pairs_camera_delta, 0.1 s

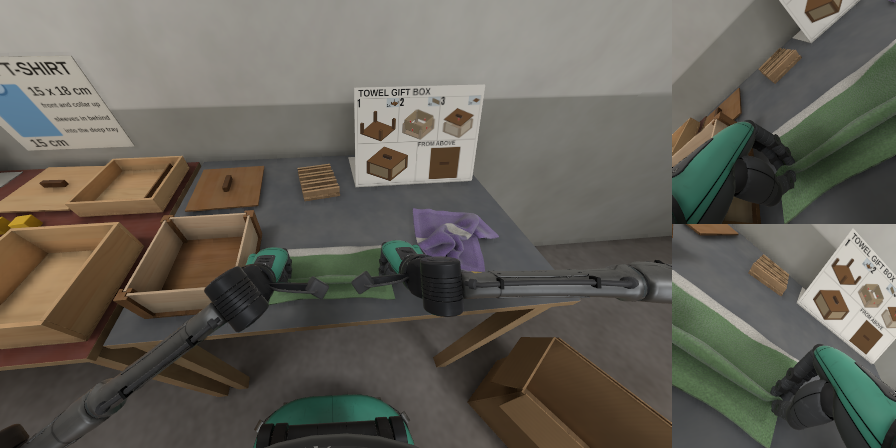R 115 114 517, -2 60 80, -6 -80 59, 0, tips 14 34 125, 23 49 125, 5 49 126, -10 43 56, -22 42 51. L -117 127 506, -1 60 80, 5 80 -60, 2, tips 17 -40 122, 23 -58 125, 6 -56 124, -10 -43 56, -22 -42 51. Base. Head -3 40. Camera 489, 1 -67 -74

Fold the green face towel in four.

R: position x=+1 y=-1 z=+1 rotation rx=+0.0 ry=+0.0 rz=-0.1 grip=+6 thumb thumb_x=+2 thumb_y=-4 thumb_z=-1 index index_x=+1 index_y=+16 index_z=+1 middle middle_x=+1 middle_y=+14 middle_z=-1 ring ring_x=+0 ring_y=-1 ring_z=+3 little little_x=+1 little_y=-2 little_z=+5 | L: position x=-1 y=+0 z=+1 rotation rx=-0.1 ry=-0.1 rz=+0.0 grip=+7 thumb thumb_x=-2 thumb_y=+8 thumb_z=+1 index index_x=+0 index_y=-6 index_z=+0 middle middle_x=+0 middle_y=-8 middle_z=+1 ring ring_x=+0 ring_y=+3 ring_z=+6 little little_x=+0 little_y=+1 little_z=+2 | base forward=+0 left=+0 turn_left=+0.0
